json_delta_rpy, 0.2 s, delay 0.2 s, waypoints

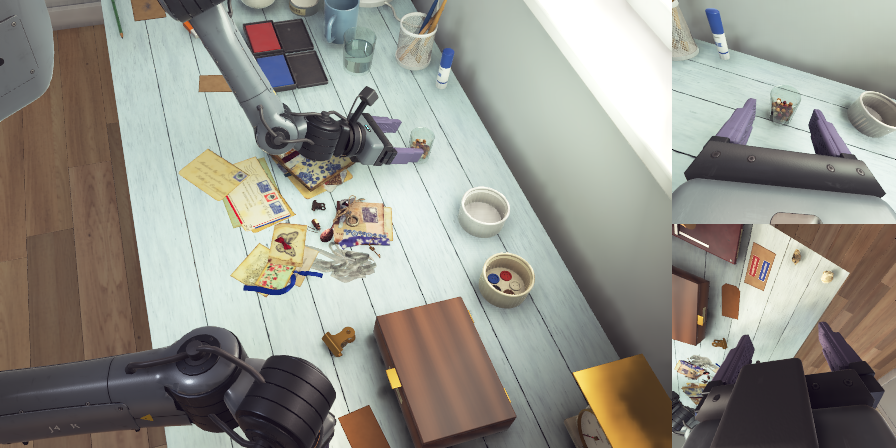R 461 46 238, 0 0 -100, 0 -100 0, 94. L 181 709 64, 38 82 -42, 91 -42 0, 75. Base. Camera 612 -122 1012, -34 49 -80, 78 62 5

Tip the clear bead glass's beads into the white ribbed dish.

{"right": {"position": {"x": 0.2, "y": 0.0, "z": 0.1}}, "left": {"position": {"x": 16.4, "y": 36.1, "z": -25.9}, "rotation": {"roll": -0.4, "pitch": -0.2, "yaw": 0.1}}, "base": {"forward": 0.5, "left": 0.3, "turn_left": 0.0}}
